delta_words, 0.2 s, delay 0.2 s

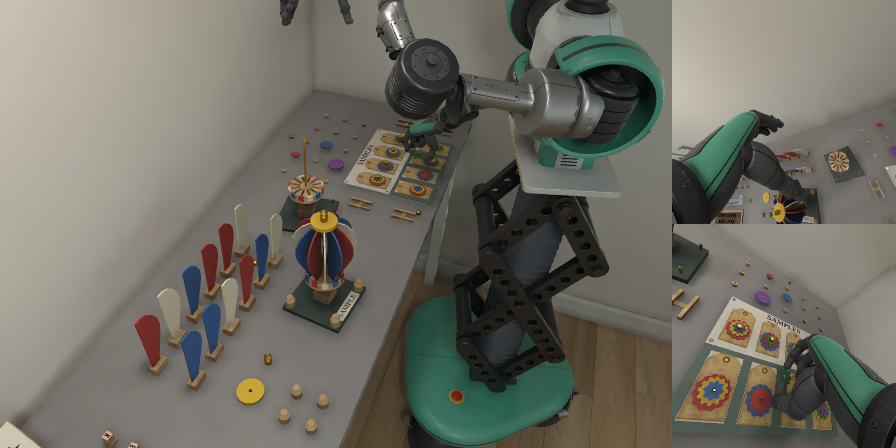R 235 918 1283, -3 100 -4, -80 0 61, 10, tips 18 29 107, 18 64 108, 7 45 62, -10 42 56, -22 42 51. L -32 433 1072, 0 100 0, 99 0 -11, 96, tips 15 12 123, 21 -106 124, 4 -106 125, -13 -107 122, -28 -104 102. Base. Camera 975, 0 68 74, 100 0 0

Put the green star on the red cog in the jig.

R right 24 down 25 near 27 tipaway 0 close 10t500504497i501493497m500500500r500500500l500500500 L right 0 B500500500
